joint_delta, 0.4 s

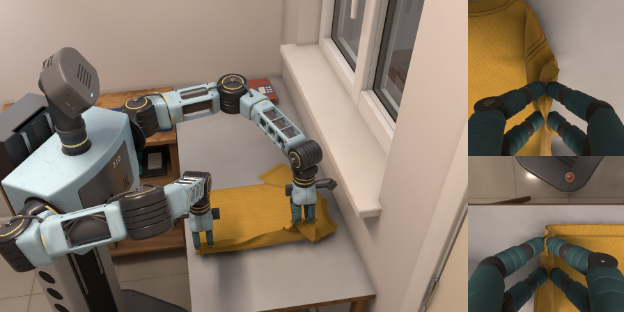R joints 110 -18 -118 95 -72 60 163, 298 117 50, 4 -6 -100, -50 86 -7, 0, tips 18 -7 132, 19 8 131, -19 11 131, -19 -5 132. L joints 94 48 -101 84 -85 79 -27, 546 255 109, 4 -6 -100, 45 -89 7, 0, tips 18 7 131, 19 -8 131, -19 -8 132, -19 8 132. Torso joints 649. Base. Camera 739 -652 1119, -30 70 -65, 93 37 -3

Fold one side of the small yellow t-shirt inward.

R499490501492503506501500t500528482i500461472m500461473r500536471 L502519501514499499523500t500473483i500538472m500539471r500463472 B500500500
